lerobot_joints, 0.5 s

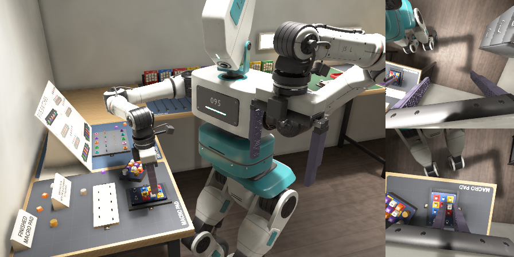R joints 84 22 -80 102 -88 97 -73, 391 -36 852, -9 4 -99, 45 90 0, 19. L joints 3 135 16 94 137 -101 14, 343 398 1126, 0 0 -100, 0 100 0, 128. Torso joints 267. Base. Camera 857 723 1492, -58 -69 -43, -76 65 -1
{"right_j1.pos": 84.1, "right_j2.pos": 21.5, "right_j3.pos": -80.0, "right_j4.pos": 102.4, "right_j5.pos": -87.9, "right_j6.pos": 97.2, "right_j7.pos": -72.6, "right_grip.pos": 15, "left_j1.pos": 3.1, "left_j2.pos": 134.8, "left_j3.pos": 15.6, "left_j4.pos": 94.4, "left_j5.pos": 137.1, "left_j6.pos": -100.8, "left_j7.pos": 14.4, "left_grip.pos": 100, "t1.pos": 266.6, "forward.pos": 0.0, "left.pos": 0.0, "turn_left.pos": 0.0}

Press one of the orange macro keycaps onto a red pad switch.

{"right_j1.pos": 85.4, "right_j2.pos": 30.9, "right_j3.pos": -74.7, "right_j4.pos": 87.9, "right_j5.pos": -84.7, "right_j6.pos": 95.2, "right_j7.pos": -51.9, "right_grip.pos": 26, "left_j1.pos": 3.1, "left_j2.pos": 134.8, "left_j3.pos": 15.6, "left_j4.pos": 94.4, "left_j5.pos": 137.1, "left_j6.pos": -100.8, "left_j7.pos": 14.4, "left_grip.pos": 100, "t1.pos": 266.6, "forward.pos": 0.0, "left.pos": 0.0, "turn_left.pos": 0.0}
